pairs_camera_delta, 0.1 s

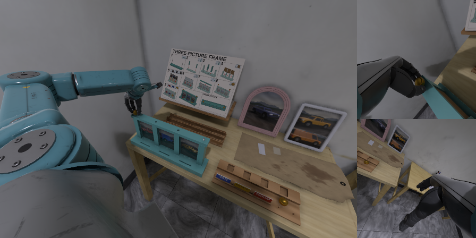R 467 333 101, 0 77 64, 77 -40 49, 96, tips 15 -12 123, 21 106 124, 4 106 125. L -204 -37 689, 0 77 64, 76 42 -50, 23, tips 15 -27 124, 21 -65 126, 4 -65 125. Base. Head 51 39. Camera 604, 0 -77 -63

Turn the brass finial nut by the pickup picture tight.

R: position x=+0 y=+0 z=+0 rotation rx=+0.0 ry=+0.0 rz=+0.0 thumb thumb_x=+0 thumb_y=+0 thumb_z=+0 middle middle_x=+0 middle_y=+0 middle_z=+0 | L: position x=+0 y=+1 z=-1 rotation rx=-0.5 ry=+22.0 rz=+17.4 grip=-16 thumb thumb_x=+0 thumb_y=-7 thumb_z=-2 index index_x=+0 index_y=+5 index_z=-1 middle middle_x=+0 middle_y=+1 middle_z=-1 | base forward=+0 left=+0 turn_left=+0.0
